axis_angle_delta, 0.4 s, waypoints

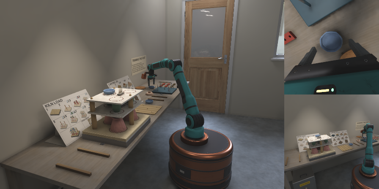R 432 -806 56, 0 0 -100, 59 81 0, 106. Base. Camera 533 1759 648, 1 -96 -27, -100 0 -3

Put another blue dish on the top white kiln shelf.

position: -0.1 0.1 -3.7
base: 0.0 0.0 0.0
